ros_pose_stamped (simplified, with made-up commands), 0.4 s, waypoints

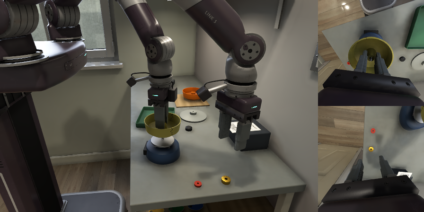R 576 -297 143, -1 0 -100, -33 94 0, 47. L 412 -152 125, 1 0 -100, 40 92 0, 24. Base. Camera 362 -721 437, 7 91 -41, 100 -8 -2
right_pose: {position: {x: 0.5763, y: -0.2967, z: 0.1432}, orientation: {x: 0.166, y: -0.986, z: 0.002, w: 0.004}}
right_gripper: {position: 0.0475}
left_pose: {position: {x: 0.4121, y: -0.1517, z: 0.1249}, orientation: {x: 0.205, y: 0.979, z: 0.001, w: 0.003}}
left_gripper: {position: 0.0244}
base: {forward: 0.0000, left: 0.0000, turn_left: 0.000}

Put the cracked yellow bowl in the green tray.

right_pose: {position: {x: 0.5761, y: -0.2966, z: 0.1432}, orientation: {x: 0.166, y: -0.986, z: 0.002, w: 0.004}}
left_pose: {position: {x: 0.4125, y: -0.1425, z: 0.1845}, orientation: {x: 0.205, y: 0.979, z: 0.001, w: 0.002}}
left_gripper: {position: 0.0146}
